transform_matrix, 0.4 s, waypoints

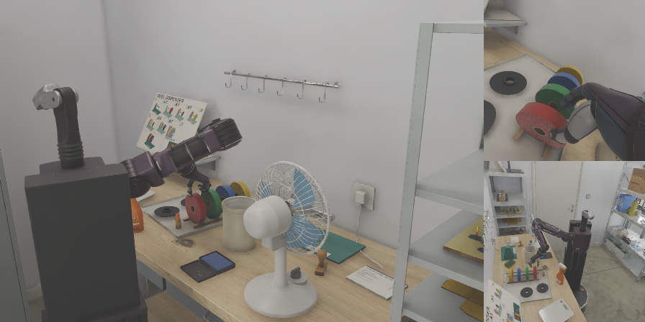R 317 -444 134, 21 4 -98, 20 -98 0, 42, tips 13 12 105, 20 67 106, 5 67 105, -8 34 56, -18 33 50. Base. Camera -1240 52 783, 87 -38 -31, -41 -91 -1
matrix: 0.956 0.204 0.211 0.317 0.200 -0.979 0.043 -0.444 0.215 0.001 -0.977 0.134; gripper: 0.042; thumb: 0.013 0.012 0.105; index: 0.020 0.067 0.106; middle: 0.005 0.067 0.105; ring: -0.008 0.034 0.056; little: -0.018 0.033 0.050
base: 0.000 0.000 0.000

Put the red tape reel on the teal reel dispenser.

matrix: 0.956 0.204 0.212 0.321 0.199 -0.979 0.043 -0.443 0.216 0.001 -0.976 0.113; gripper: 0.030; thumb: 0.013 0.018 0.105; index: 0.020 0.059 0.106; middle: 0.005 0.059 0.105; little: -0.018 0.033 0.049
